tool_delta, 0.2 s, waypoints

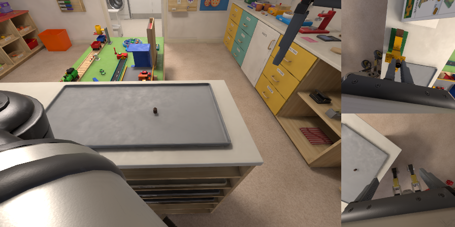R 228 112 202, 0 100 0, 76 0 -65, 110. L -596 199 278, 0 100 0, 1 0 100, 14. Base. Head 40 46. Camera 429, 0 72 70, 100 0 0

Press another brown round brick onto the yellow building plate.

R500500500 L499500501500500500486 B500500500 E499500
